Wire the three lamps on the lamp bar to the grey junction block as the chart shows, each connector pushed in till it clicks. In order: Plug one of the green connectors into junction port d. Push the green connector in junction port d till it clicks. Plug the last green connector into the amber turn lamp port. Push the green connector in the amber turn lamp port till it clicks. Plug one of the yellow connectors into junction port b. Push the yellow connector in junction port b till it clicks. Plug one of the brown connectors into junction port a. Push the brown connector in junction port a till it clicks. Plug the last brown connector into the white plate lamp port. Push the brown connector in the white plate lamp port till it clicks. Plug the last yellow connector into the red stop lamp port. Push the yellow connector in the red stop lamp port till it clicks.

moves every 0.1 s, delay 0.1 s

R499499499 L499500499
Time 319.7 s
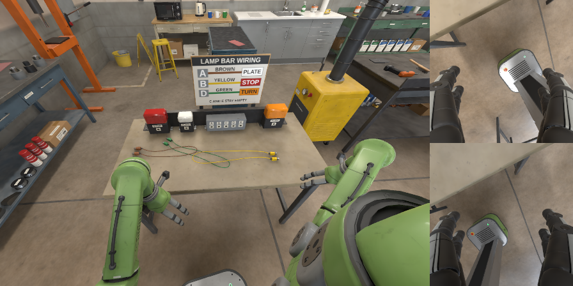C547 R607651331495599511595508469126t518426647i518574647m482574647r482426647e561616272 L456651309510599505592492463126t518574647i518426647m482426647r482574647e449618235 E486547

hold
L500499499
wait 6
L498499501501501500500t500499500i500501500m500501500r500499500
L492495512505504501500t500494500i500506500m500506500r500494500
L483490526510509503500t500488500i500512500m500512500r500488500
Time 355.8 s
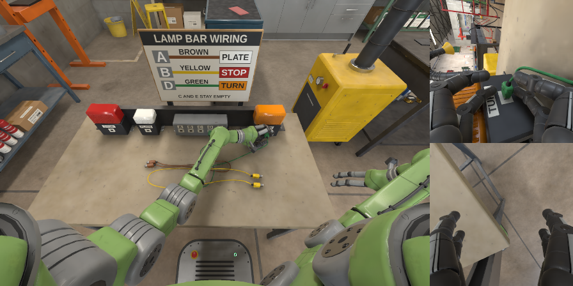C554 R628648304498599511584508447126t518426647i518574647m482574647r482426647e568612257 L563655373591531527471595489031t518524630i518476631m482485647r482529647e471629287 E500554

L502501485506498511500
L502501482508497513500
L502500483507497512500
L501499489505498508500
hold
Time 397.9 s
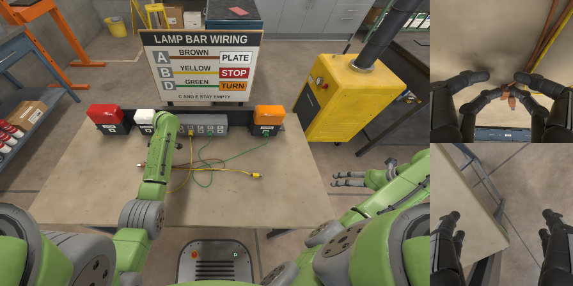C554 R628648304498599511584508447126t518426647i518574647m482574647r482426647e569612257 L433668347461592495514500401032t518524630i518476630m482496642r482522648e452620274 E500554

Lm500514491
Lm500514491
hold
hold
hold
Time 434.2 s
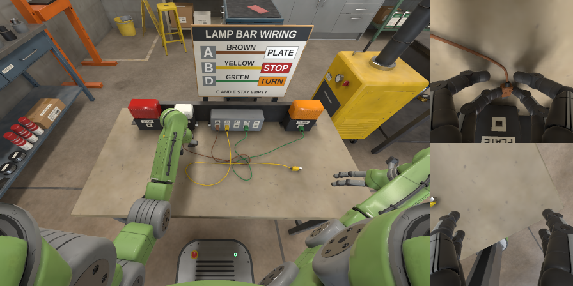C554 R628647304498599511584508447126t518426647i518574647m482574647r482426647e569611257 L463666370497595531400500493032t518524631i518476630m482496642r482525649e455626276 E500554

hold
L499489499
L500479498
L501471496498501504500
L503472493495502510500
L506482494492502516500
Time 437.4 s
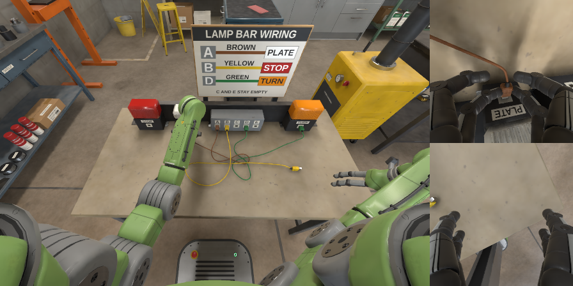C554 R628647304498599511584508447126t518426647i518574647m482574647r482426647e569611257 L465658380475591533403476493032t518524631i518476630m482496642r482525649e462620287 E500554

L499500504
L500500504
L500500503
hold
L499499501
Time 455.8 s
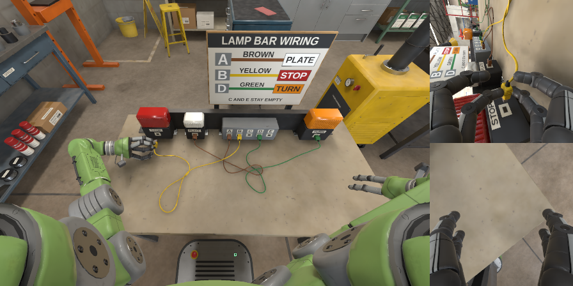C554 R635635296524594524579495439126t518426647i518574647m482574647r482426647e561616251 L432654355591532526468595493032t518524631i518476630m482498641r482523649e422616280 E500554

L500499499
L500499501
L498499507498502501500
L495499513496505502500
L494498516495507503500
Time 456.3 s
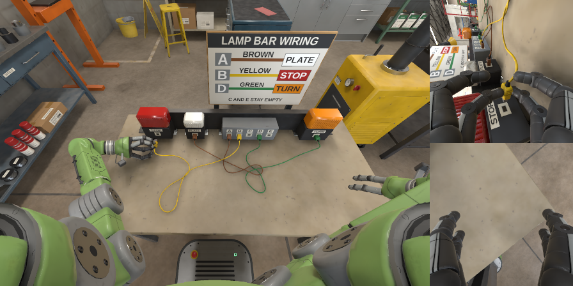C554 R635635296524594524579495439126t518426647i518574647m482574647r482426647e561616251 L432654356591533525468594492032t518524631i518476630m482498641r482523649e421616282 E500554

L495498516495507502500
L498499512497504502500
L501500507
L502500504
L502499504
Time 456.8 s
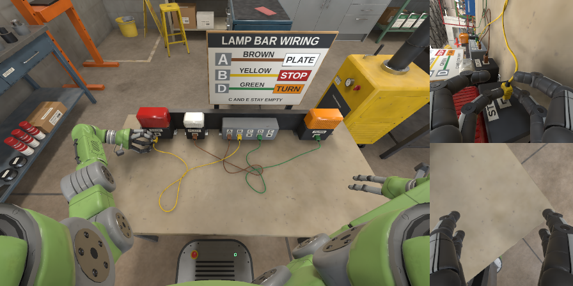C554 R635635296524594524579495439126t518426647i518574647m482574647r482426647e561616250 L430654363592537514464593489032t518524631i518476630m482498641r482523649e416609293 E500554

L502500503
L501500503
L501499504
L501499504
L501498503
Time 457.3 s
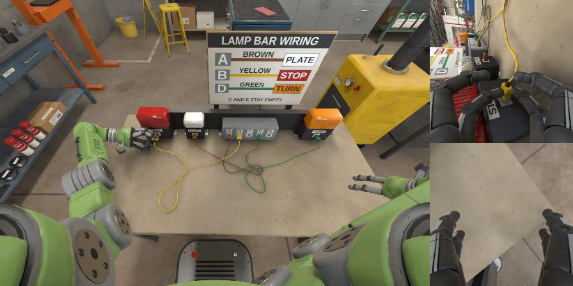C554 R635635296524594524579495439126t518426647i518574647m482574647r482426647e561616251 L431654366592538514464593489032t518524631i518476630m482498641r482523649e415608296 E500554

L501498503
L501499503
hold
hold
hold
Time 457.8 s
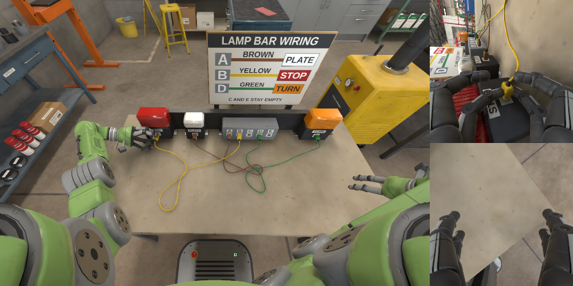C554 R635635296524594524579495439126t518426647i518574647m482574647r482426647e561616251 L431654367592538514464593489032t518524631i518476630m482498641r482523649e415608297 E500554

Lm500485506r500509500
Lm500484506r500512500
Lm500484506
Lm500488503r500505500
Lm500497500r500497500
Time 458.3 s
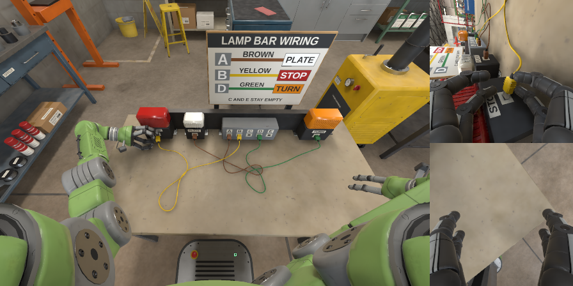C554 R635636296524594524579495439126t518426647i518574647m482574647r482426647e561616250 L431654367591538515464593489031t518524631i518476630m482484647r482533649e415608297 E500554

Lm500502499
Lm500504499r500496499
hold
Lm500502500r500500498
hold
hold
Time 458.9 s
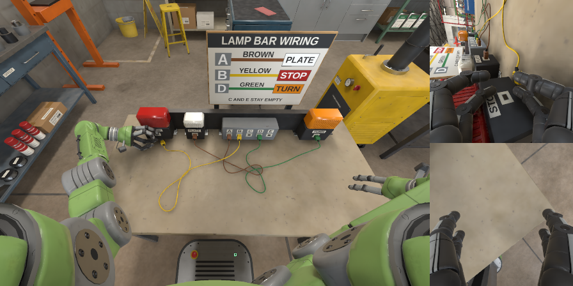C554 R635635296524594524579495439126t518426647i518574647m482574647r482426647e561616251 L431654367591538515464593489031t518524631i518476630m482485646r482529647e415608297 E500554

hold
hold
L501499499
hold
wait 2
L501500492504496504500
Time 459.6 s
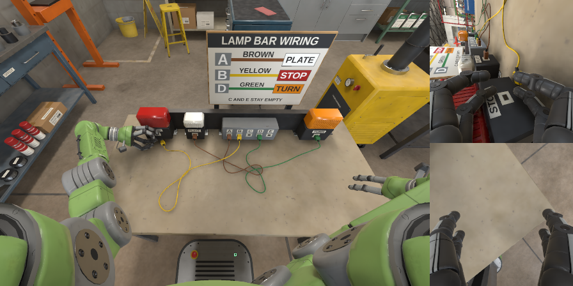C554 R635635296524594524579495439126t518426647i518574647m482574647r482426647e561616251 L431654367591538515464593489032t518524631i518476630m482485646r482530647e415608297 E500554

L502501485508492508500
L504502480510491510500
L504500481509492509500
L503500488506495505500
hold
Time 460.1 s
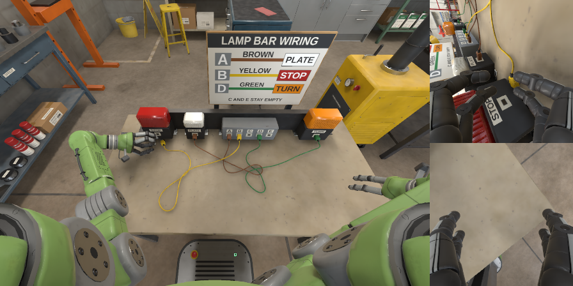C554 R635635296524594524579495439126t518426647i518574647m482574647r482426647e561616251 L432655361582547532451587496032t518524631i518476630m482485646r482530647e425618280 E500554

hold
L499500500500500500500
hold
hold
L501499499m500509499r500492500
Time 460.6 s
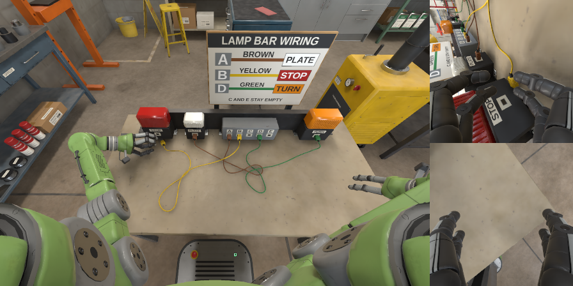C554 R635635296524594524579495439126t518426647i518574647m482574647r482426647e561616251 L432655360582547533451587496032t518524631i518476630m482485646r482530647e426620278 E500554

Lm500516493r500487499
Lm500516493r500483495
Lm500515492r500484495
Lm500514491r500484494
Lm500514490r500485493
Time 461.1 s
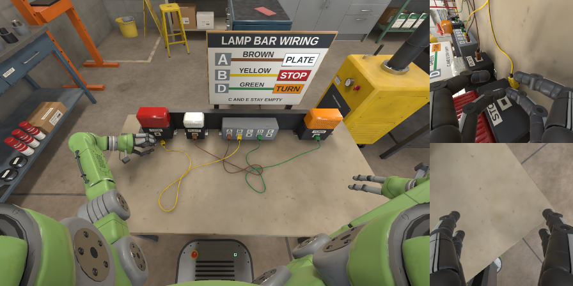C554 R635636296524594524579495439126t518426647i518574647m482574647r482426647e561616251 L432655360582547533451587496032t518524631i518476630m482502640r482514643e426620278 E500554

Lm500514490r500485493
Lm500513490r500485493
Lm500513490r500485493
hold
Lm500513490
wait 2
L500499501
L501499503
L501499505
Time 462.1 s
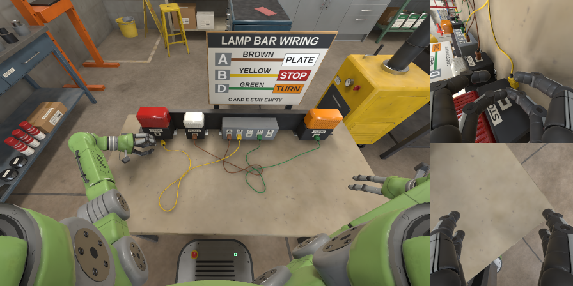C554 R635635296524594524579495439126t518426647i518574647m482574647r482426647e561616251 L432655361582547533451587496032t518524631i518476630m482503638r482513643e426619278 E500554

L501499505
L501499505
L501499504
L501499503
L500499503
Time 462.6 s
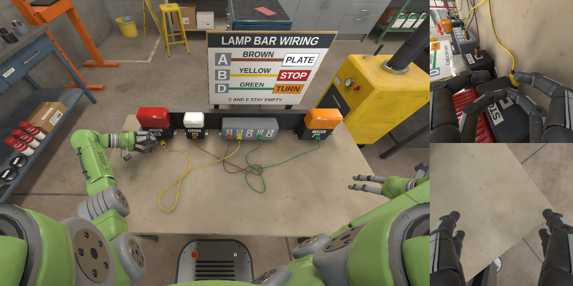C554 R635635296524594524579495439126t518426647i518574647m482574647r482426647e561616251 L433655364582547533451587496032t518524631i518476630m482503637r482513643e426619280 E500554

L500499502
L501499502
L501499502
hold
L500499500
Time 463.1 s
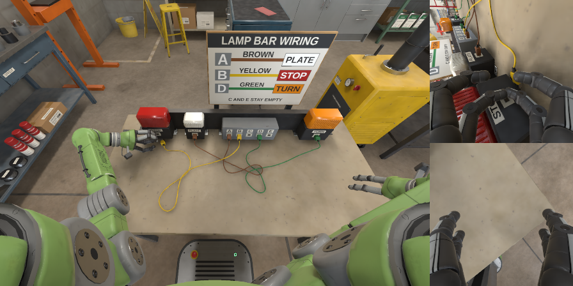C554 R635635296524594524579495439126t518426647i518574647m482574647r482426647e561616251 L433655365582547533451587496032t518524631i518476630m482503637r482513643e425618282 E500554

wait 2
L500499500
L500499501
L501499502
L501500502
L500499502
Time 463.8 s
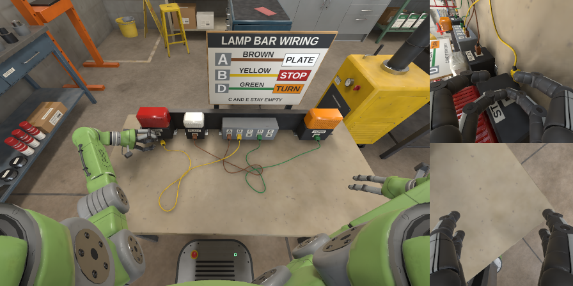C554 R635635296524594524579495439126t518426647i518574647m482574647r482426647e561616251 L433655366582547533451587496032t518524631i518476630m482503638r482513643e425618282 E500554

L500499502
hold
L500499501
L500499501
L500499501
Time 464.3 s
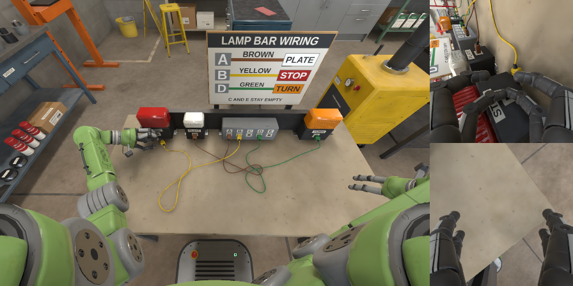C554 R635635296524594524579495439126t518426647i518574647m482574647r482426647e561616251 L433655368582547533451587496032t518524631i518476630m482503637r482513643e425618283 E500554

hold
hold
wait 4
Lm500485508r500515504
hold
Lm500485507r500515503
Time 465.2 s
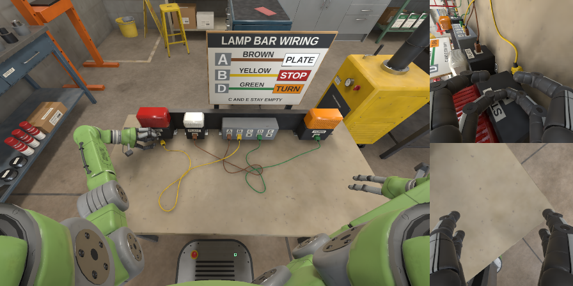C554 R635635296524594524579495439126t518426647i518574647m482574647r482426647e561616251 L433655368582547533451587496032t518524631i518476630m482502638r482514643e424618284 E500554

Lm500490504
Lr500504500
hold
hold
hold
hold
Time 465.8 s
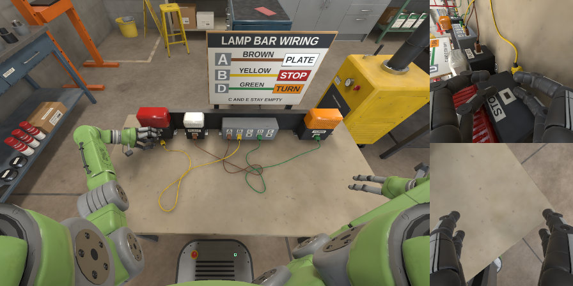C554 R635635296524594524579495439126t518426647i518574647m482574647r482426647e561616251 L433655368582547533451587496031t518524631i518476630m482486646r482529647e424618284 E500554

L501501484
L502502471
L502501477
hold
hold
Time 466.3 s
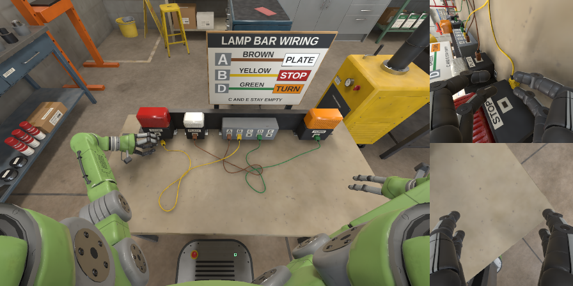C554 R635635296524594524579495439126t518426647i518574647m482574647r482426647e561616251 L433655361582547533451587496031t518524631i518476630m482486646r482529647e427620278 E500554

L500500500
L500500499m500510498r500490500
Lm500516493r500486498
Lm500516493r500483495
Lm500515492r500484494
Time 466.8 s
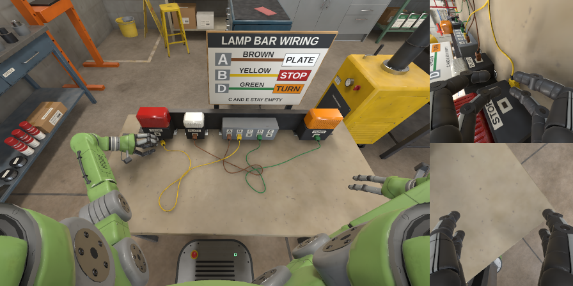C554 R635635296524594524579495439126t518426647i518574647m482574647r482426647e561616251 L433655360582547533451587496031t518524631i518476630m482496643r482520646e427620277 E500554

Lm500514491r500484493
Lm500514490r500485493
Lr500485493
Lm500513491
Lm500513490r500485493
hold
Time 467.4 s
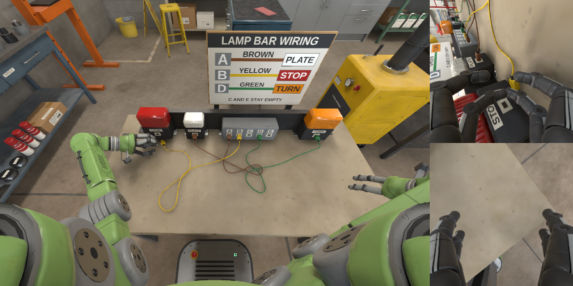C554 R635635296524594524579495439126t518426647i518574647m482574647r482426647e561616251 L433655360582547533451587496032t518524631i518476630m482503638r482513643e427620277 E500554

Lm500513490
Lm500513490
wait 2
L500499501
L501499504
L501499505
L501499505
L501499505
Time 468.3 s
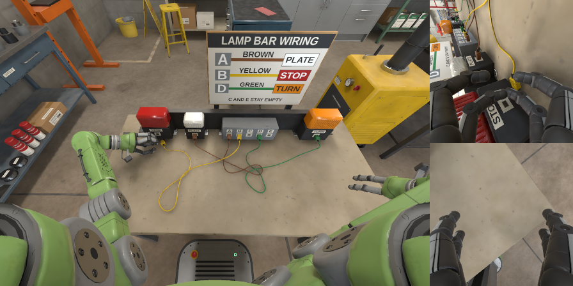C554 R635635296524594524579495439126t518426647i518574647m482574647r482426647e561616251 L434655362582547533451587496032t518524631i518476630m482503638r482513643e427620279 E500554

L501499504
L501499503
L501499503
L501499502
L500499502
